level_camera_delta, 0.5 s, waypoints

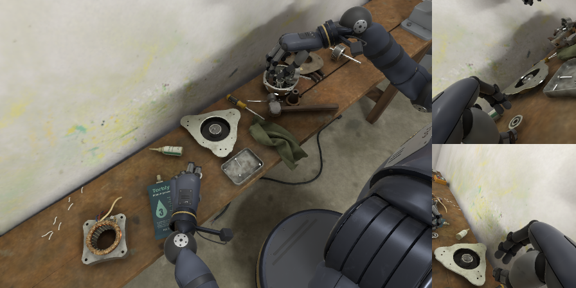R 146 580 584, -46 86 -20, -89 -46 6, 10, tips 15 34 125, 24 60 126, 7 59 126, -10 40 66, -22 39 60. L -81 748 349, 0 78 63, -2 63 -78, 31, tips 15 -24 124, 24 -70 126, 6 -70 125, -10 -40 66, -21 -39 59. Base. Camera 783, -3 85 53, 100 3 0

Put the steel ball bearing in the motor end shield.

R500501500500500500501t500499500i499500500m500500500r500500500l500500500 L500491510463505502513t500507500i500493500m500494500r500500500l501499499 B500500500
